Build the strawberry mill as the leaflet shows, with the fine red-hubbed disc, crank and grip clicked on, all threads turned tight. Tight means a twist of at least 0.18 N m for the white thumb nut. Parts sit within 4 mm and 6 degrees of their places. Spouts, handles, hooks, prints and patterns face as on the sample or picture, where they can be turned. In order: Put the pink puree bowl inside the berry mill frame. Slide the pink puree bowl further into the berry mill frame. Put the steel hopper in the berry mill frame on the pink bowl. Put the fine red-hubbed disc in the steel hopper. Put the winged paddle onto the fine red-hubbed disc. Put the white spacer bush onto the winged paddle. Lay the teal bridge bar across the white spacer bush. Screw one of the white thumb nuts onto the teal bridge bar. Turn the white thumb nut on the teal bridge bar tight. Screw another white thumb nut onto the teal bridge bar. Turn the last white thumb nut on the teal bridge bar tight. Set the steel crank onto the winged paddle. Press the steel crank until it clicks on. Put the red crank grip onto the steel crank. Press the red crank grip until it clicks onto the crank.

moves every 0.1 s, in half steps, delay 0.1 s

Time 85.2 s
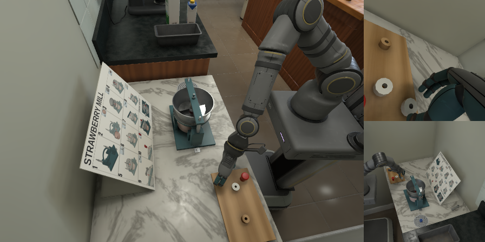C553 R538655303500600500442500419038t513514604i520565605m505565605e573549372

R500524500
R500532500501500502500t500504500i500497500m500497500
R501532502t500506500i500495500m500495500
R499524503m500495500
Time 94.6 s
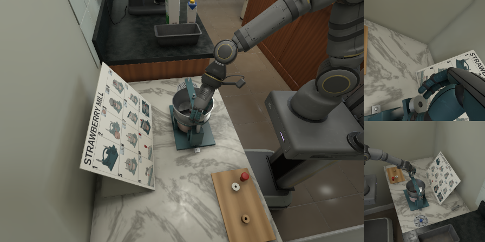C553 R517619342500600500443500418034t512516604i520563605m505563606e595531376

R502502504500368500500
R502502504499374498500i500496500m500495500
R502502504501390497500i500495500
R502500504501416497500i500495500m500494500
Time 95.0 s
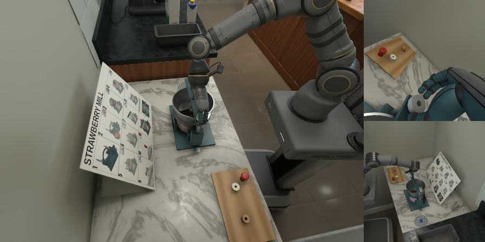C553 R517619342499600500515500401033t513516604i520562605m505562606e582543381

R501500502502448499500i500495500m500494500
R503500501500474500500i500495500m500494500
Ri500495500m500494500
Ri500499500m500499500
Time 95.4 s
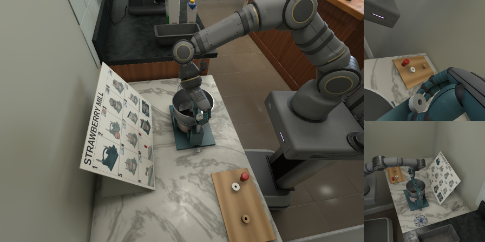C553 R517619343500600500552500414026t513516604i520555606m505554606e574551379

Rt500505499i500498499m500498498
Rt501511498i499496498m500496497
Rt501516497i499492498m500492497
R499498503500502500500t501515497i499492498m500492497
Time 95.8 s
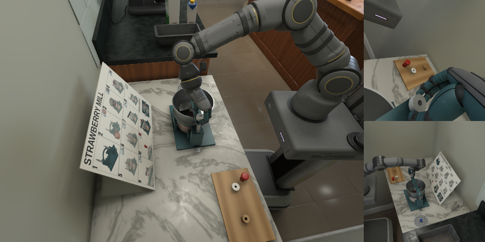C553 R517619342500600500552500415022t513519604i520554605m505553605e574551379

R499498503500520500500t502515497i499491498m500491497
R498498501500546500500t502515496i499490497m499490496
R500498500500578500500
R498498501500606500500
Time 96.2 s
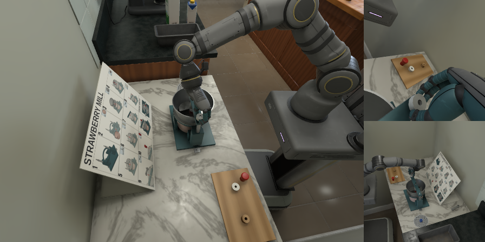C553 R517619342500600500539500408019t513521604i520553605m505552605e578547381

R499498503500624500500
R499498503500632500500
R499498503500632500500t502517496i498492498m500493497
R499498503500632500500
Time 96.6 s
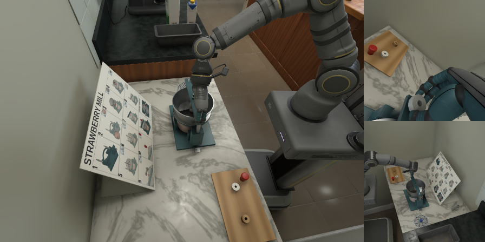C553 R517619342500600500480500402019t512520604i520552605m505551605e588537380

R502498504500626500500
R502500504500618500500
R501500502501606502500
R501500502499590503500
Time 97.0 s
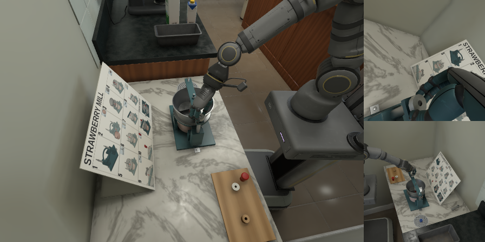C553 R517619343501600501419501441019t512521604i520553606m505552605e600529371

R502498499499576503500
R501500497498566501500
R501500497500564500500e513500440
R499500498502570499500
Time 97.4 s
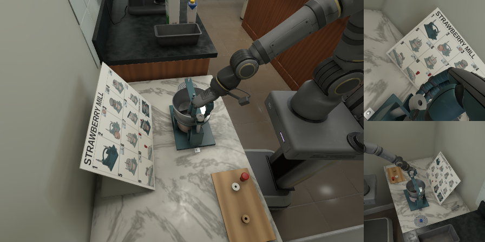C553 R517619343500600499401500490019t512521604i520553606m505552605e605526357

R500500500503578501500t504515496i499490496m500490496
R498498501504586500500
R498498501505600502500
R497498499504616500500
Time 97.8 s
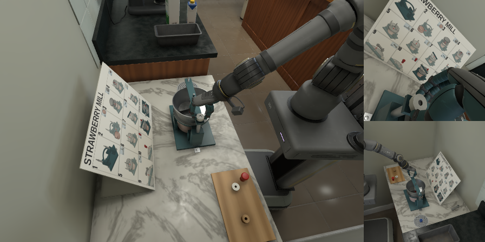C553 R517620343501600498404501528019t512521604i520553605m505553605e606527350

R499498498504626500500
R499498498503632501500
R499498498503632501500
R499498498503630501500t503513497i499494498m500494497
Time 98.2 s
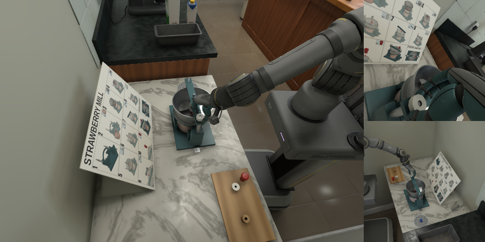C553 R517620344500600499444501583019t512520604i520552605m505551605e601533337

R498498496502616499500t501504499i500498499m500498499
R498498496502596499500t501500500i500501500m500501500
R498498496501560497500t501499500i500501500m500501500
R499498498501526497500t502498500i500502500m500501500
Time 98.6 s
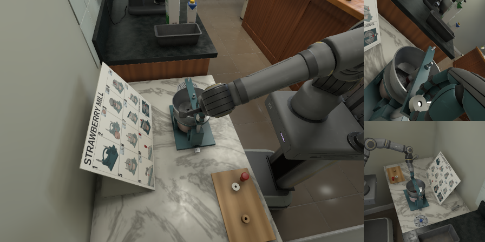C553 R517619344499600499509501600022t510519604i521553605m505553606e590544329

R499498498501484497500t501498500i500502500m500501499
R500498500502448499500t500495500i500507500m500505499
R498498501500414500500t500497500i500507500m500509499
R499498503500390500500t501499500
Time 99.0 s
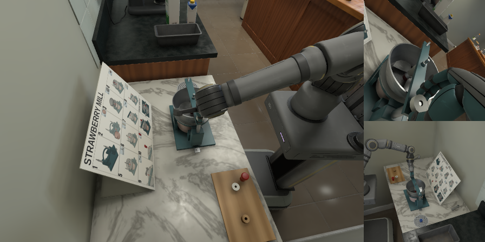C553 R517619343500600500510500599028t512516604i521557605m505557605e590545329

R499500503500376500500m500504500
R500500500500370500500t501501500i499501500
R501500497500368500500m500499500
R501500497500370500500
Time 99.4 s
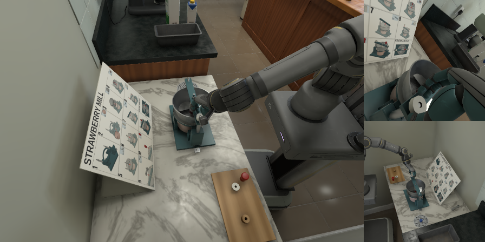C553 R517619344500600500447500585035t513515604i520562605m505564605e600534336

R501500497500382500500
R499500498498394501500
R500500500498406501500
R498498501499418503500
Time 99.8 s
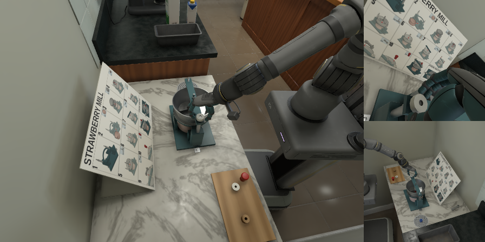C553 R517620343501600500405501530034t513516604i520562605m505563605e606527349

R497496504499428503500
R497496504501436502500e489498559
R496496502500436500500
R497498499500426500500e478508560
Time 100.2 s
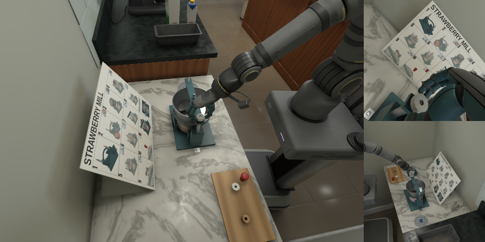C553 R517620343500600501402501482034t513516604i520562605m505563605e604526361

R497498499498414501500
R497496499496400502500
R497494499496386502500
R497496499496376502500
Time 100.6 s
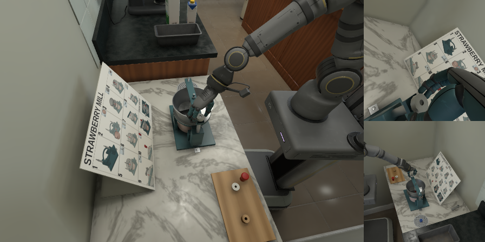C553 R517620343501600501417501444034t513516604i520562605m505563605e600528369

R498498501498370501500
R499500503498368501500
R500500504500368500500
R503502505500374500500t500503500i500497500m500497500
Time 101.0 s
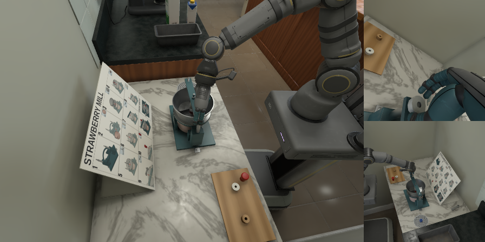C553 R517619342499600500476500403034t513516604i520562605m505563605e589536379

R502502504501388497500t500504500i500496500m500496500
R504502503501412497500t500504500i500496500m500496500
R501500502501446497500t500504500i500496500m500496500
R501500502500474500500t500503500i500496500m500496500
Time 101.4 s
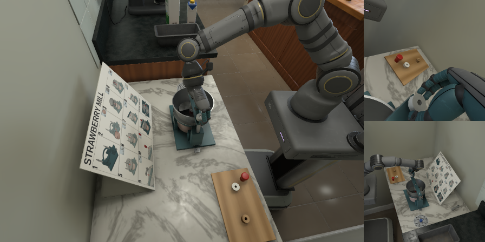C553 R517619343500600500541500409027t513519604i520559605m505559605e576548380

R501498502500490500500t500498500i500496500m500496500
Ri500501500m500496500
Rm500498500
Rt500506499i500498499
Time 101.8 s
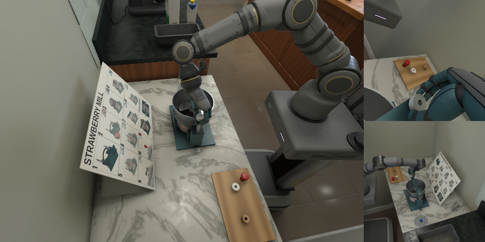C553 R517619343500600500552500415024t513519604i520556605m505555605e574550379

Rt501512498i500494499m500496498
R500500500500502500500t501515497i499492499m500494498
R500500500500518500500t501511498i499494499m500495498
R500500500500542500500t500512498i499494499m499494498
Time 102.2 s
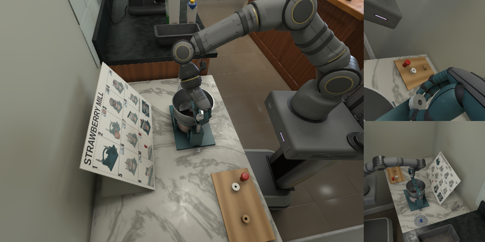C553 R517619343500600500551500414021t513522604i520555605m506555605e575550379

R500500500500576500500
R498500501500604500500t501512497
R497500499500622500500
R498500501500630500500
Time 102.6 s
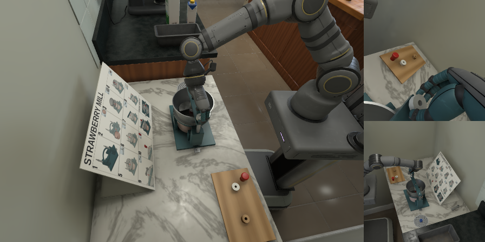C553 R517619343500600500510500400020t513521605i520554605m505554605e584541381

R498500501500632500500t501513496i499495498m500495498
R496500502500632500500t501516496i499494498m500494498
R497500504501626502500t502517495i499494498
R499500503501618502500t502518495i499493498m500493497
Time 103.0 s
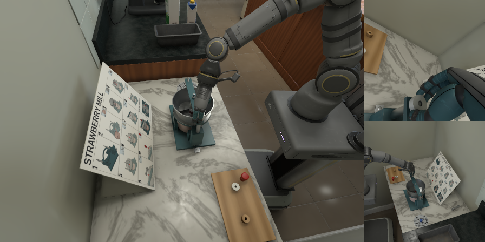C553 R517619343501600500446501416020t512521604i520554605m505554605e594532376

R499500503501608502500
R499500503499592503500
R498500501499578503500
R498500501498568501500
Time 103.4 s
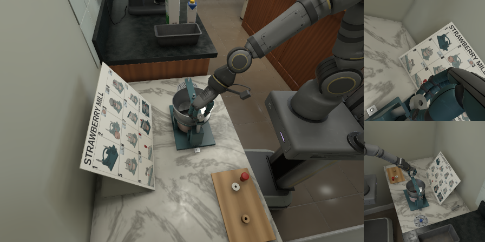C553 R517620343501600501406501465020t512522604i520554605m505555605e603527365

R498500501500564500500e513500440
R498500501500570500500
R497500504502578499500
R497498504503586501500t504516496m500491497
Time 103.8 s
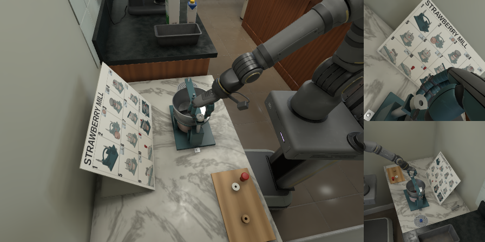C553 R517620343501600499400501503020t511523604i520554605m505555605e606526355

R497498504504600500500
R497498504505614502500
R497498504504626500500
R497498504504632500500
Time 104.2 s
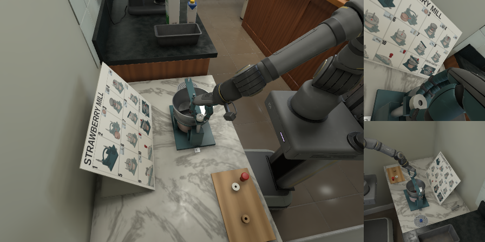C553 R517619343501600498416501555020t513522604i520554605m505555605e605529343

R499498503503634501500
R499498503502632499500t502514496i499494498m500494498
R500500500502618499500t501506499i500498499m500498499
R500500500501598497500t501500500i500501500m500501500
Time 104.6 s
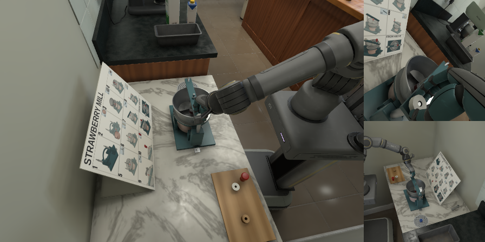C553 R517619343499600499477500597020t512521605i520554605m505554605e596539331

R500500500501564497500t501499500i500502500m500501500
R501500502499530498500t501498500i500502500m500501500
R501500502500488500500t501498500i500502500m500502500
R501498502500452500500t501495500i500505500m500505499
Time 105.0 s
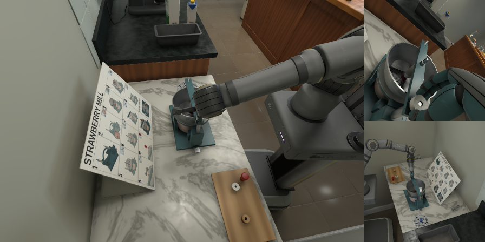C553 R517619343500600500520500598024t512519605i520556605m506557606e588547328

R499498503500418500500i500506500m500506499
R499498503500392500500t500498500m500504500
R498500501500376500500
R500500500500370500500
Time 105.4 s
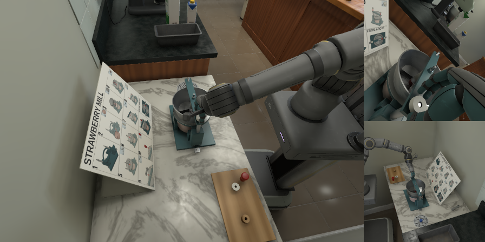C553 R517619344500600500483500599034t513516605i520562605m506562605e595540330

R500500500500368500500
R501500497500370500500
R501500497500380500500
R501500497498394501500
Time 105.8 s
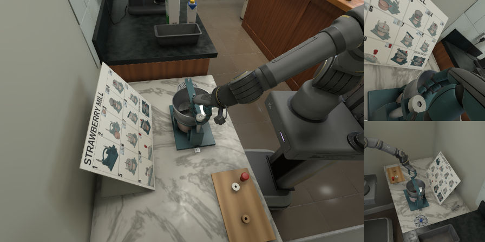C553 R517619344501600500420500560034t513516605i520562605m506563605e604530341

R499500498498406501500
R498498501498418501500
R497496504501428502500
R497496504501434502500
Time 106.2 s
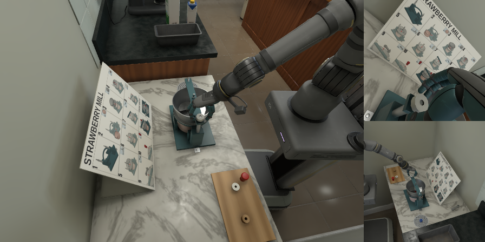C553 R517620343501600500400501506034t513516605i520562605m506563605e606526354

R496496502501436502500e486502558
R496498502498428501500
R497498499498416501500
R497496499496402502500
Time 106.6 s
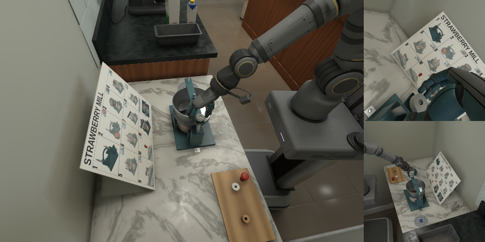C553 R517620343501600501405501469034t513516605i520562605m506563605e603527364

R497494499496388502500
R497496499496376502500
R498498501498370501500e425554555
R499500503500368500500
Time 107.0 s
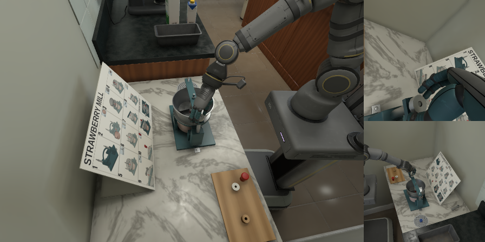C553 R517619342500600500440500420034t513516605i520562605m506562605e596531376

R502500504500368500500
R502502504499372498500t500505500i500497500m500496500
R502502504499386498500t500507500i500496500m500495500
R502502504501408497500i500496500m500495500
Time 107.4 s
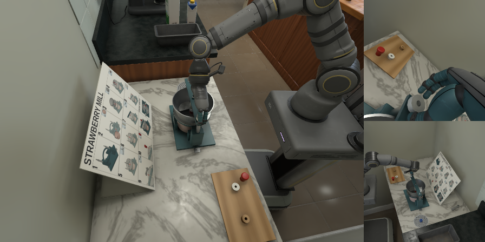C553 R517619343499600500511500401032t513517605i520562605m506562605e582542381

R502500504502442499500t500506500i500496500m500495500
R503500501502470499500t499500500i500496500m500495500
Ri500496500m500497500
Rt500506499i499499500m500498499
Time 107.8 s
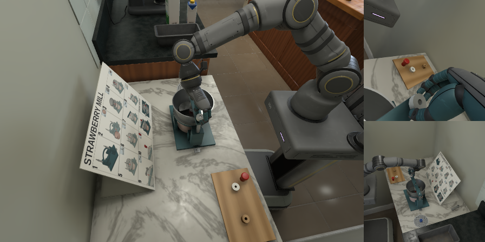C553 R517619343500600500551500414023t513521605i520557605m506556606e574550379

Rt501514496i499497499m500496498
Rt502521494i499494498m499493497
Ri499493498
Rt501519494i499492498m500492497
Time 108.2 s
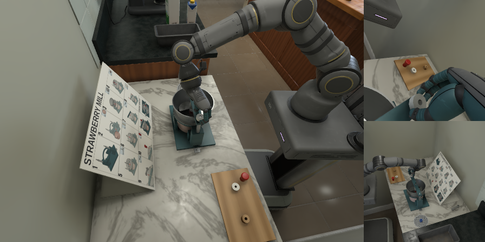C553 R517619343500600500552500414020t513523605i520556605m505555605e574550379

R500498500500516500500
R500498500500540500500
R500498500498572501500
R500498500498600501500
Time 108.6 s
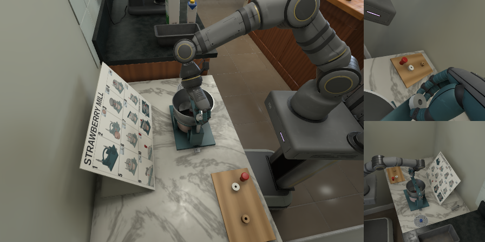C553 R517619343500600500535500406019t512523604i520556605m506555605e577547381

R500498500500620500500
R499498498500630500500
R499498498500632500500
R498498501500634500500
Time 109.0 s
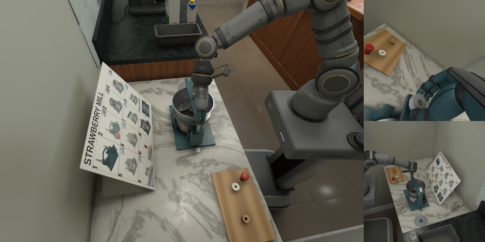C553 R517619343500600500475500403020t512523605i520555605m506555605e587538381

R498498501500628500500
R498500501500620500500
R498500501501610502500t504519494
R498498501501592502500
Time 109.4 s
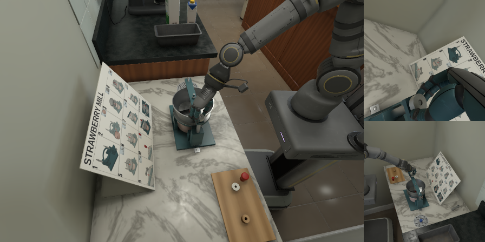C553 R517620343501600500417501445019t511523604i520555605m506555605e599529371

R498498501499578503500
R497498499498568501500
R497498499498564501500e514500439
R497498499500570500500
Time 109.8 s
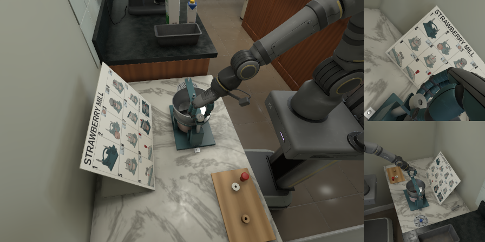C553 R517620343501600499401501488019t512523604i520556605m506555605e605526360

R496498502503576501500
R496498502503584501500e501512435
R496496502504598503500
R495498503503614501500
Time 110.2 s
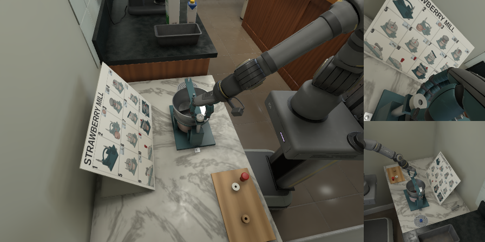C553 R517620343501600498407501538019t512523604i520556605m506555605e606528347

R496496504504626500500
R497496504504632500500
R497498504503634501500t505519494
R499498503502634499500t504517495i499495498m499494497
